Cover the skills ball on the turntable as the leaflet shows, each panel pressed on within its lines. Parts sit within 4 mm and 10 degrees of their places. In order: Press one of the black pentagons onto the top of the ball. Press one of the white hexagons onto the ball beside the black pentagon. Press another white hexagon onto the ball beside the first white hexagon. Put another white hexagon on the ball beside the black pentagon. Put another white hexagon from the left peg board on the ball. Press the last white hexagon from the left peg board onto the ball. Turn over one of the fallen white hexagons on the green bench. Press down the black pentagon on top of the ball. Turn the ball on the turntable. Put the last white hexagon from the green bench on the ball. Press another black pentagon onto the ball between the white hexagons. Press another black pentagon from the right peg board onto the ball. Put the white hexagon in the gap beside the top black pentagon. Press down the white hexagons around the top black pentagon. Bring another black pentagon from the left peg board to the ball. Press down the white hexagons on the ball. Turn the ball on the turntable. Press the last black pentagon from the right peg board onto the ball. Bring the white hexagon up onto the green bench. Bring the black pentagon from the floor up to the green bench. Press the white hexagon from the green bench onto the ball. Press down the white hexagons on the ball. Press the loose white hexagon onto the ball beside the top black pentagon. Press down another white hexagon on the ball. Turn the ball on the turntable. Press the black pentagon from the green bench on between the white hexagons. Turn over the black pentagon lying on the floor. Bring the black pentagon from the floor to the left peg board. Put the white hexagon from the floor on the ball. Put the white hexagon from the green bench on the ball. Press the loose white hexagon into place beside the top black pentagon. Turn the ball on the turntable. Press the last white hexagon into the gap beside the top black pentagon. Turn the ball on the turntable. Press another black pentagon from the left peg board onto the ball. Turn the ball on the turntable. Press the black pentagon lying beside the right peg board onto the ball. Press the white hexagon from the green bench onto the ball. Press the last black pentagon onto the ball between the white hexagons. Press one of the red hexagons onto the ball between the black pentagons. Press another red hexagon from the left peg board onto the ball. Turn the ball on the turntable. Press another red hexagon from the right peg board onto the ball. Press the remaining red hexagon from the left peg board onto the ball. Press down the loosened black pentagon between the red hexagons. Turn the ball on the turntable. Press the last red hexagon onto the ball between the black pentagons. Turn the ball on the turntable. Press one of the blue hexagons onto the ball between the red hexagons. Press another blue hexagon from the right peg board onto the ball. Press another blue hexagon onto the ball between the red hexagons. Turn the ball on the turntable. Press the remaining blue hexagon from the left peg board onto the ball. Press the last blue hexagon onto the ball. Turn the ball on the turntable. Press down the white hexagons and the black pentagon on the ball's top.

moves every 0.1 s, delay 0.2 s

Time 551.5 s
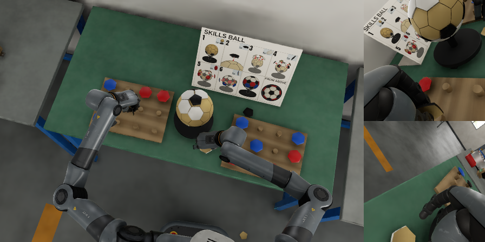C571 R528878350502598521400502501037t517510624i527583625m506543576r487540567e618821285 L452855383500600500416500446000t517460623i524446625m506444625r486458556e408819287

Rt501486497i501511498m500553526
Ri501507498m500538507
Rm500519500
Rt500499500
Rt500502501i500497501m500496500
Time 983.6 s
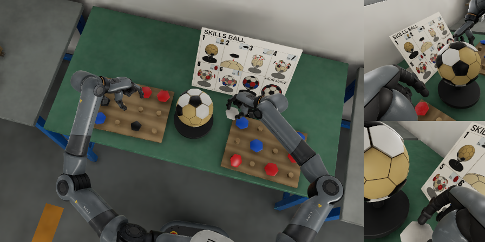C571 R557859381466591476453506588020t516521623i526571625m506545564r486543557e620801290 L457825380529591469428500431041t517493623i527415625m506456575r487460567e412812296

Rr500501499 L522493500505503503500
L531491499506505504500
L540490499507505505500
L548489500507505505500
L554488500507506505500
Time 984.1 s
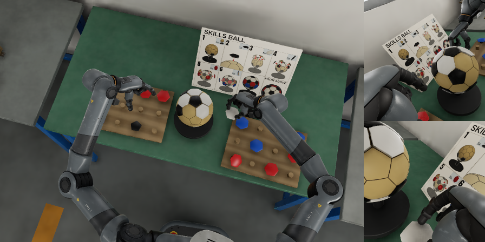C571 R557859381466591475453506588020t516521623i526571625m506544564r486543557e620801291 L468822380522594475424501435061t517506623i528401625m506456575r487460567e413812298

L558489500508506505500
L560491500508505506500
L558495499508505506500
L553499499508506505500
L544505499508506504500
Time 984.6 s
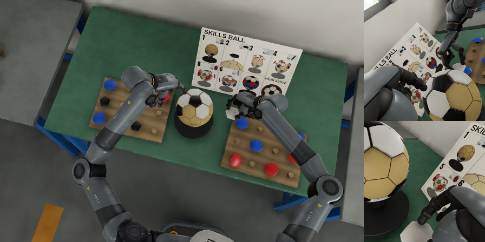C571 R557859381466591475453506588020t516521623i526571625m506544563r486543556e620801291 L498816380509599487417500444061t517506623i528401625m506456575r487460567e424810308

L533511499507505504500
L522514499506504504500
L512513499504503502500
L505510500
L501506500501500500500
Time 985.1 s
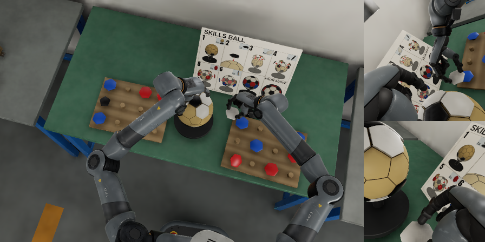C571 R557859381466591476453506588020t516521623i526571625m506544563r486543556e620801290 L517821380500600499412499452061t517506623i528401625m506456575r487460567e435810315

hold
hold
L499504501
L499509503
L499511503500501500500
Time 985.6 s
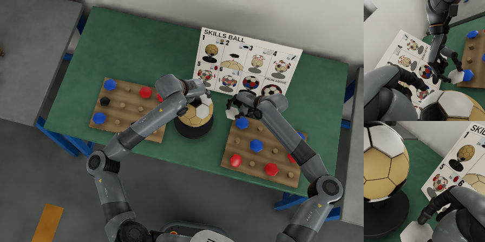C571 R557859381466591476453506588020t516521623i526571625m506544563r486543556e620801291 L518823380500600500412500452061t517506623i528401625m506456575r487460567e436812314

L499511502
L500511501
L500510500
L500510500
L499511500500499500500
